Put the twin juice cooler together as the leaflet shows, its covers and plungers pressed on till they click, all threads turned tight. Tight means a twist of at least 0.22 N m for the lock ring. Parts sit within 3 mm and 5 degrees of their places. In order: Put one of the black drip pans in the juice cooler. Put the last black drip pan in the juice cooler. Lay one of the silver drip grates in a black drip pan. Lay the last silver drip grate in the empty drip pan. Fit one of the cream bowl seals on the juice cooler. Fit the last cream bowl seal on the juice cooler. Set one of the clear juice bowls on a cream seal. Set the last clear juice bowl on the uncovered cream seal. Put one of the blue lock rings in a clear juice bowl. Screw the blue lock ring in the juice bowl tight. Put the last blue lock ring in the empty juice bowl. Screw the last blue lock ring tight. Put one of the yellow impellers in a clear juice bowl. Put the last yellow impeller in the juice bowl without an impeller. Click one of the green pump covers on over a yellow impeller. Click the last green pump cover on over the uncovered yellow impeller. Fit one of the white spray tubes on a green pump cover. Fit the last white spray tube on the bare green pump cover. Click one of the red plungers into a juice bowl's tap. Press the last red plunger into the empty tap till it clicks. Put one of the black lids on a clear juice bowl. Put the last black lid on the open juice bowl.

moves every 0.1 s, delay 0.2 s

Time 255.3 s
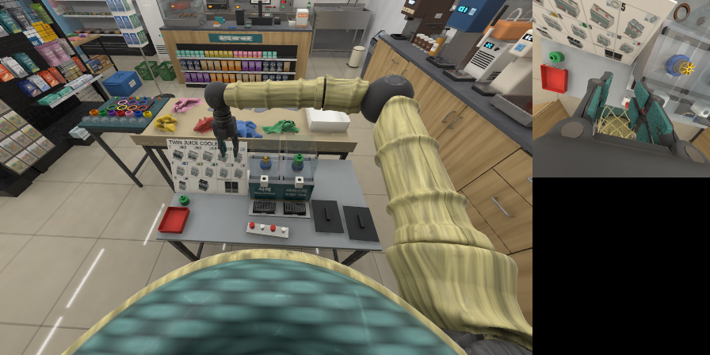C550 R458625394500600499600499494038e577555364 E501550

R457532493e459519504
R458534494e461520502
R459535494e461521500
R459536493e460523499
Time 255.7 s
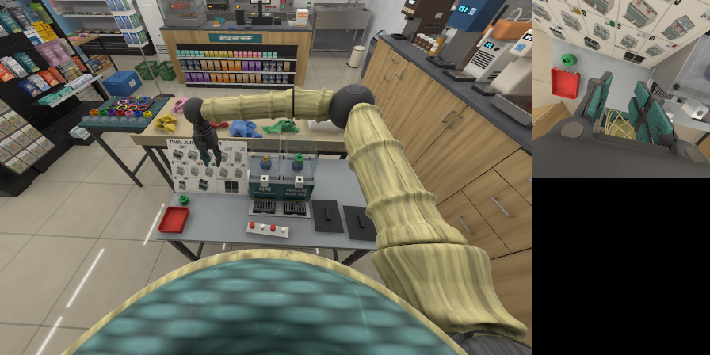C550 R438637391501600499600499494038e557562366 E501550

R460536493e460522497
R460535494
R459538493e459526492
R459535495e459529491
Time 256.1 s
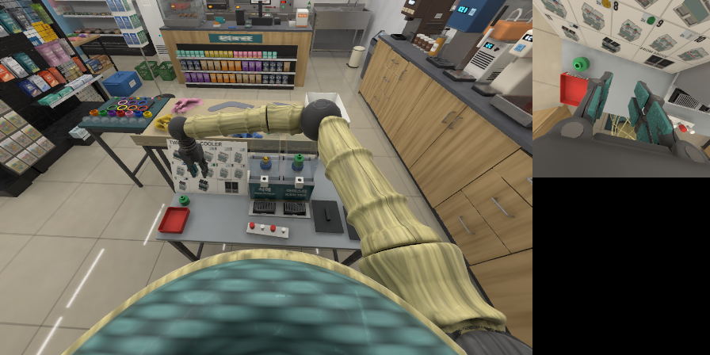C550 R420653388501600499600499494038e539571366 E501550

R460537494e460533488
R460537494e460533485
R460534495e456525483
R464532494e461523482
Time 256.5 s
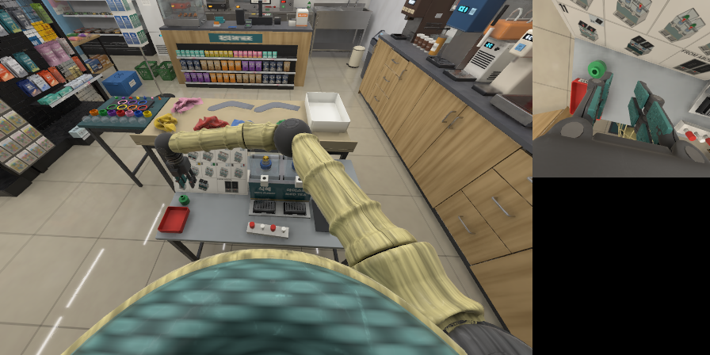C550 R402668385501600499600499494038e520584362 E501550

R472525496
R483516499
R494508500
hold
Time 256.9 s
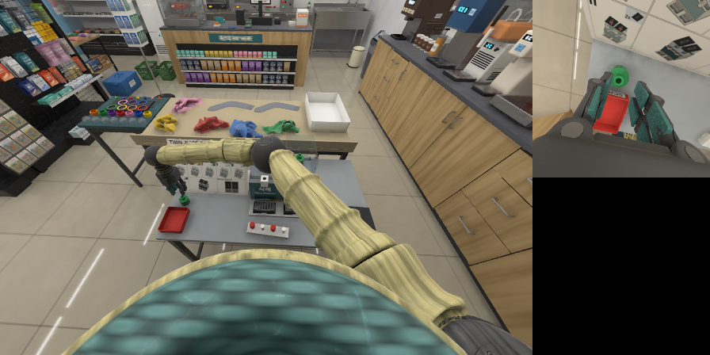C550 R388680383501600499600499494038e502594354 E501550

hold
hold
R500501500
hold
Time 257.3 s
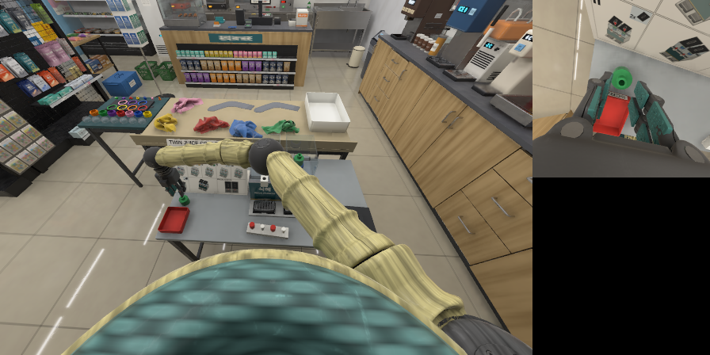C550 R387681383500600500600500494038e500595353 E501550

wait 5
R501501500
hold
hold
hold
R500503499e501503500
R500509499e501509500
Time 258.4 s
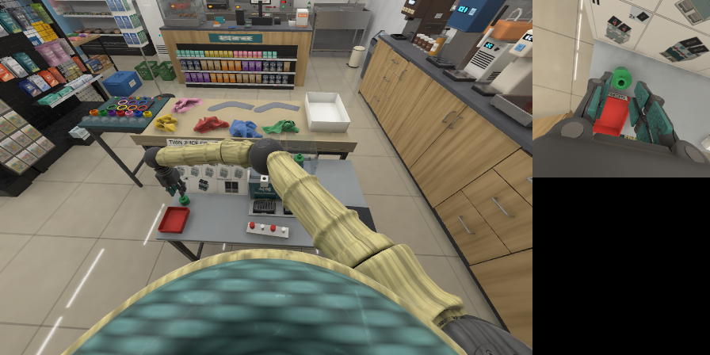C550 R387681383500600500600500494038e500595353 E501550

R500516500e500516500
R500518500e500518500
R500515500e500514500
Re501508500
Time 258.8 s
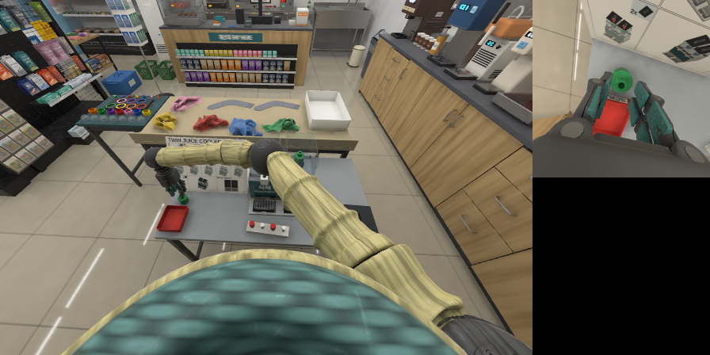C550 R387681383500600500600500494038e500594353 E501550

hold
hold
hold
hold
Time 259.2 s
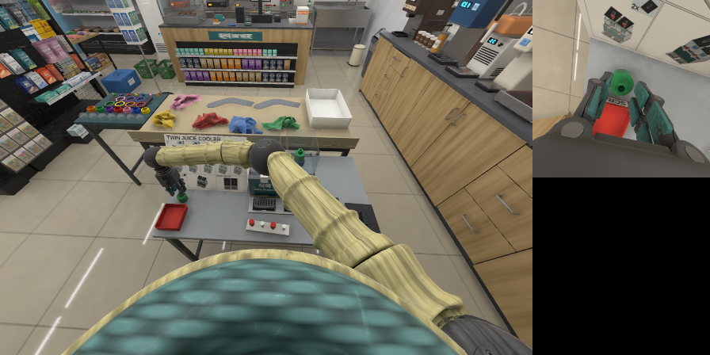C550 R388681383500600500600500494038e501595353 E501550

R500508499501500500500
R500515499
R500517499e498512497
R500514500e500514497
R501508500e500508499
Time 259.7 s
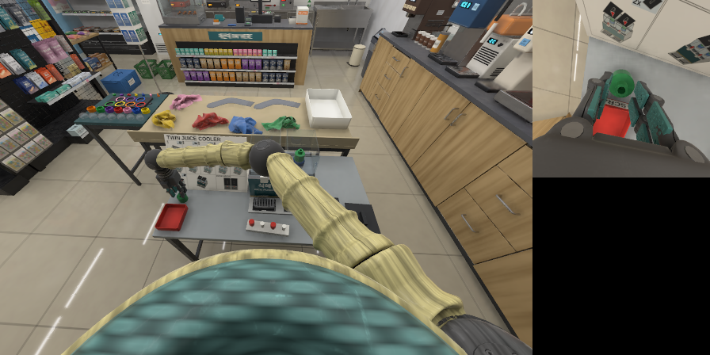C550 R387684383500600500600500494038e500596353 E501550

Re500502500
R500501500500500500471
hold
hold
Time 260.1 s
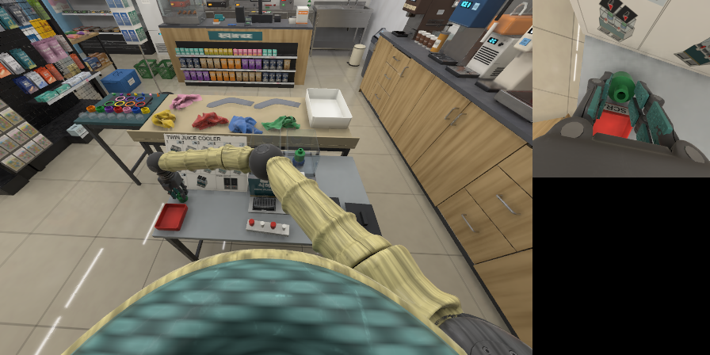C550 R388687383500600500600500494038e500600352 E501550

hold
hold
hold
R500491500
R501478500e505488505
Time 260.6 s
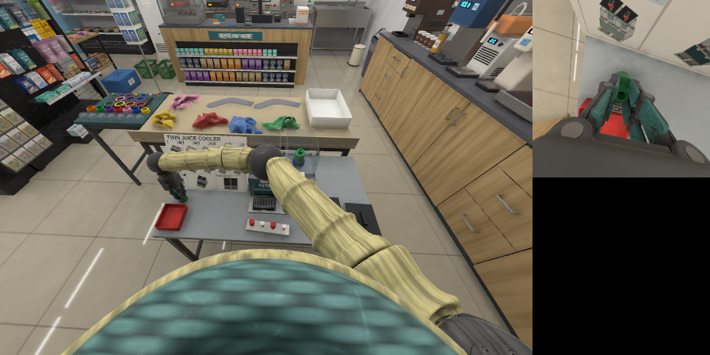C550 R387687383500600500600500494016e500600352 E501550

R503463500e509480508
R508453502e515475511
R520453504e527474515
R532459507e536473518
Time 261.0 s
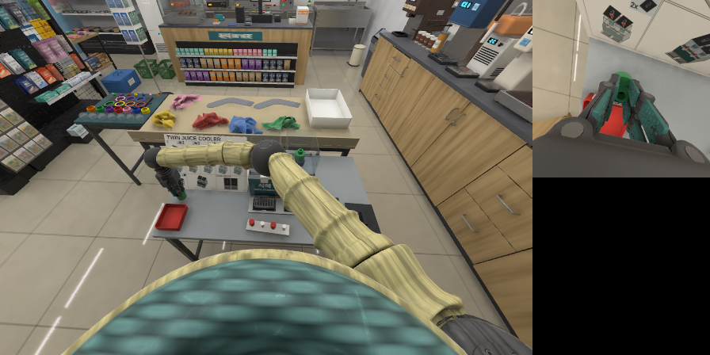C550 R388679383500600501600500494016e502595354 E501550

R540464510e543477517
R542465510e543479515
R543466510e542478513
R542467509e544479510
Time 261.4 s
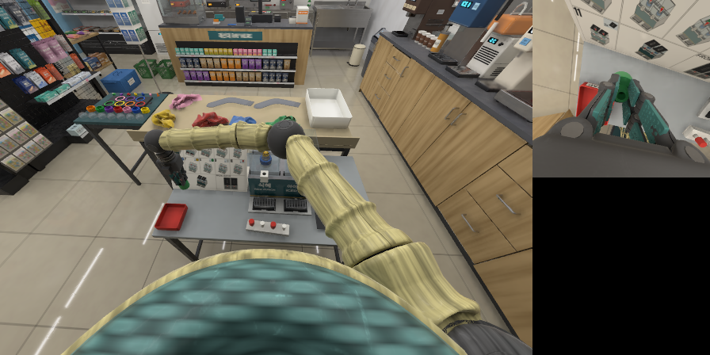C550 R400659386500600501600501494016e517583361 E501550

R542465510e543478508
R543466510
R543466510e542480504
R542465510e542481502
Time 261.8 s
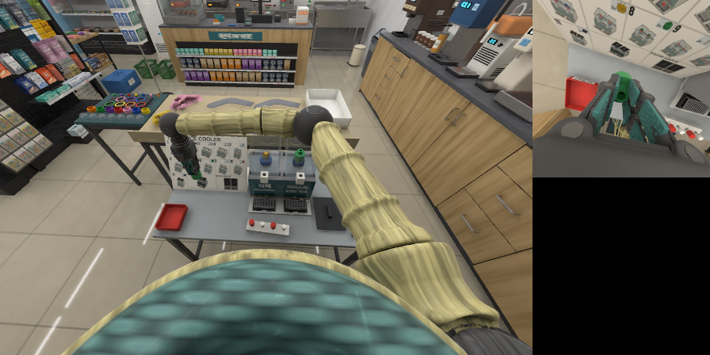C550 R419645390499600501600501494016e536574366 E501550

R543467510e539484501
R542467510e538482499
R542467510e539481497
R542466510e537483496
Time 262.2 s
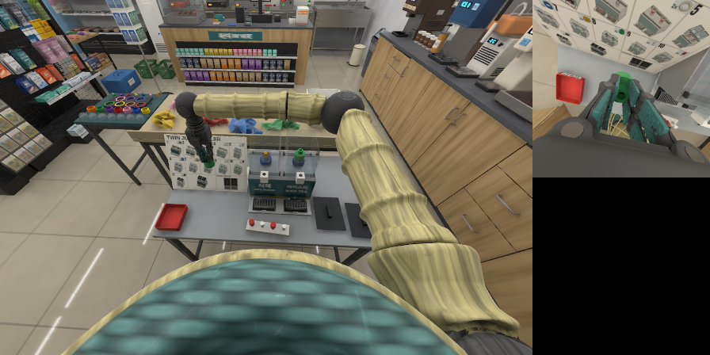C550 R437629394499600501600501494016e555565367 E501550

R543466510e538481494
R544468510e537484493
R546471511e538487492
R548478511e541490490
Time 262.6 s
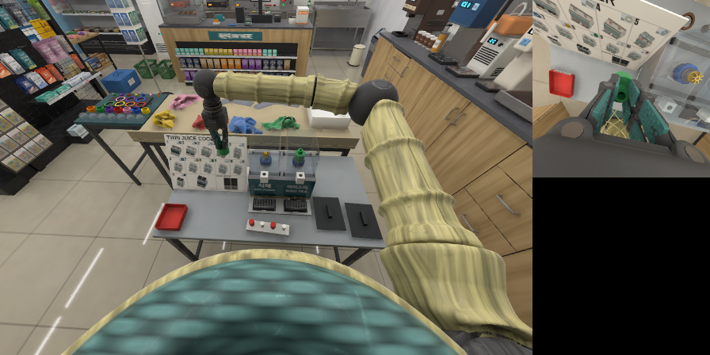C550 R456614398500600501600501494016e572557365 E501550

R551487512e541494489
R553495513e542500488
R553503513e542505487
R549512511e538507487
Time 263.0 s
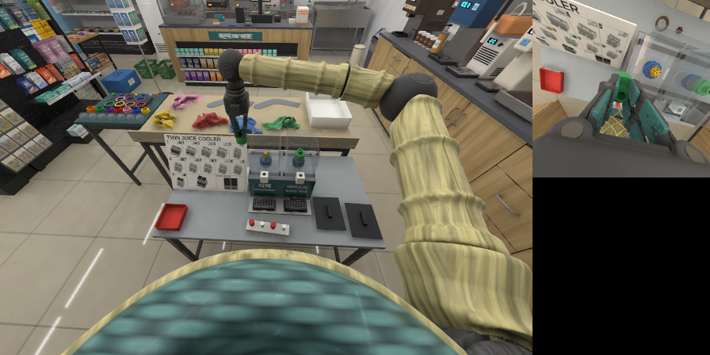C550 R477604403500600501600501494016e590553360 E501550

R534527508e527513491
R518539504e513519497
R506540501e505519500
R501532501e501515501
